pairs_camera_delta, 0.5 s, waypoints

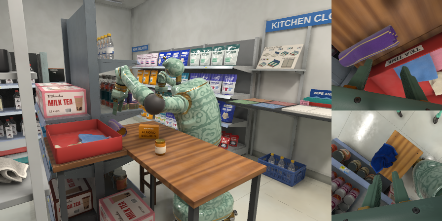R -46 -101 1808, -7 95 32, 99 10 -7, 21. L -267 2 1101, -23 93 30, -21 26 -94, 55. Base. Camera 374, 2 -98 -20

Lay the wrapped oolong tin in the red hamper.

R: position x=+0 y=+0 z=+0 | L: position x=+10 y=-7 z=+32 rotation rx=-5.1 ry=+17.2 rz=+8.1 grip=+10 | base forward=+0 left=+0 turn_left=+0.0
